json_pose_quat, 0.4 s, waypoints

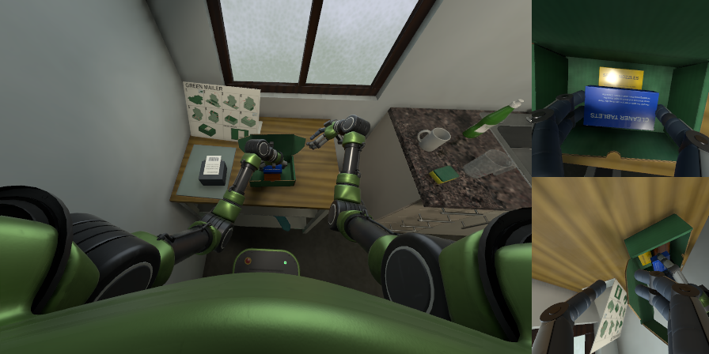R 673 -199 170, 5 62 -78, -94 29 16, 39, tips 0 -28 146, 12 28 146, -12 28 146. L 569 -11 77, 19 2 -98, 7 -100 0, 91, tips 0 55 146, 12 -53 147, -12 -54 147. Base. Camera 99 2 864, 47 2 -88, 4 -100 0
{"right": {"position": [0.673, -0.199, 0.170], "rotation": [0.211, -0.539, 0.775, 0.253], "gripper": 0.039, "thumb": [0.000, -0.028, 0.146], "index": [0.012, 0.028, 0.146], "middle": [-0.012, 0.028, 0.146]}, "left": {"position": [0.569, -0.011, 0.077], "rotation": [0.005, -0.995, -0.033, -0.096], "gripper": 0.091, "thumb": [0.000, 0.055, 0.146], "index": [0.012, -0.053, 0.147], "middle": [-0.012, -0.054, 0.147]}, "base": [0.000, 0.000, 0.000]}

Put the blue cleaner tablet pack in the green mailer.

{"right": {"position": [0.673, -0.198, 0.170], "thumb": [0.000, -0.029, 0.146]}, "left": {"position": [0.571, -0.011, 0.041], "rotation": [0.003, -0.996, -0.033, -0.087], "gripper": 0.077, "thumb": [0.000, 0.045, 0.146], "index": [0.012, -0.046, 0.147], "middle": [-0.012, -0.046, 0.147]}, "base": [-0.001, -0.001, 0.000]}
